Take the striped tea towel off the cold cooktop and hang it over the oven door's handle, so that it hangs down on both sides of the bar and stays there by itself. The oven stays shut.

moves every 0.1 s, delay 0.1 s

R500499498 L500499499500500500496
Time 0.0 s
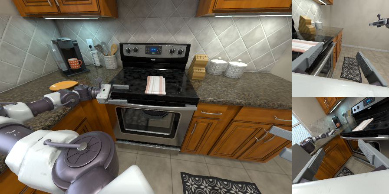C535 R585555284427507568567524570104e623585185 L478572363600507507505519402104e389553291

L503499501501500502500
L509498506501499505491
L517497512502498510500
R500500499 L524496518503496514490
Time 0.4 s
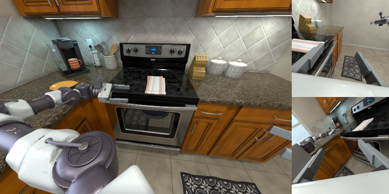C535 R585554284427507568567525570104e623585185 L481572365599513508505520402094e390549294

L529496522504496517500
L530496524504495518489
L531496525504495519500
L531495525504495519489
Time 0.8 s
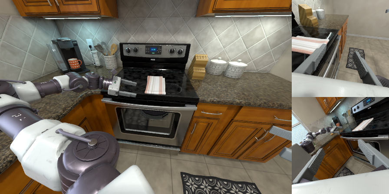C535 R585555284427507568567525570104e623585185 L492571375592536515505526404078e395536305

L530495525504495519500
L529494525505495519489
L529494526505495520500e533480538
L529493526505495520489
